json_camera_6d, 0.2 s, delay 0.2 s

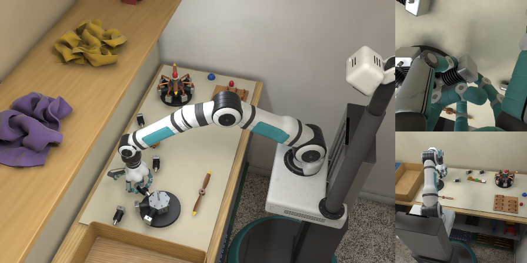R -238 232 1698, 8 71 70, 64 -57 51, 31, tips 0 -23 146, 112 -36 129, 13 20 147, -13 20 148, 20 7 93. Base. Camera 1487, 0 -67 -74
{"arm": {"position": [-0.238, 0.232, 1.698], "rotation": [-0.761, -0.407, 0.505, 0.643, -0.570, 0.512], "gripper": 0.031, "thumb": [0.000, -0.023, 0.146], "index": [0.112, -0.036, 0.129], "middle": [0.013, 0.020, 0.147], "ring": [-0.013, 0.020, 0.148], "little": [0.020, 0.007, 0.093]}, "base": [0.000, 0.000, 0.000]}

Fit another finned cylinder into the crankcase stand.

{"arm": {"position": [-0.234, 0.234, 1.697], "rotation": [-0.749, -0.413, 0.519, 0.657, -0.564, 0.499], "gripper": 0.016, "thumb": [0.000, -0.012, 0.140], "index": [0.112, -0.036, 0.129], "middle": [0.010, 0.011, 0.144], "ring": [-0.011, 0.012, 0.144], "little": [0.019, 0.007, 0.093]}, "base": [0.000, 0.000, 0.000]}
